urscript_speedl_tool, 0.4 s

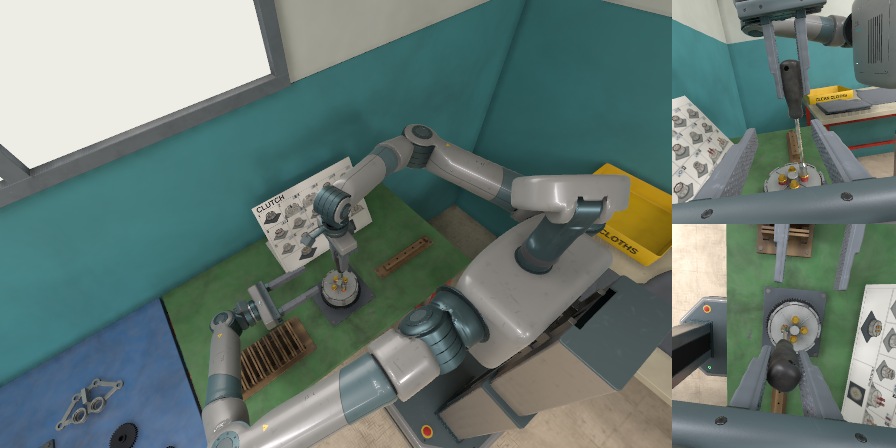R -47 794 462, 0 100 0, -52 0 86, 33. L -147 834 425, 84 3 54, 54 0 -84, 70. Base. Camera 1065, -6 80 60, 100 8 0

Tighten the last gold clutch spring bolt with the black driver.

speedl(in_tool([0.000, 0.000, 0.000, 0.02, 0.00, 2.11]), a=5) # right
rq_move(208) # right
speedl(in_tool([0.000, 0.000, 0.000, 0.00, 0.00, 0.00]), a=5) # left
rq_move(115) # left
set_base([0.000, 0.000, 0.000])
